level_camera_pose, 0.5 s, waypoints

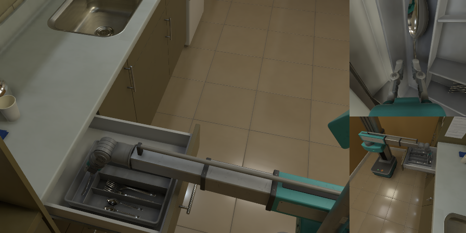R -360 1162 766, -49 86 14, 83 51 -23, 14. Camera 1210, -2 75 66, 100 3 0
R410790442451586514583551477014

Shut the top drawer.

R418782442429569515567573485017
